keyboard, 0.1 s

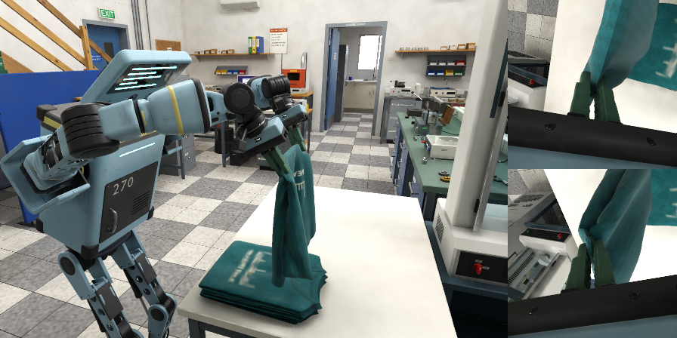R 67 257 749, 52 85 10, -83 47 30, 6. L 138 257 945, 34 84 -42, -83 48 30, 7. Base. Camera 696, 0 32 95, 100 1 0

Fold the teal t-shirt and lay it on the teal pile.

R> d1 f1 s1 x6 L> d2 f1 s1 x7
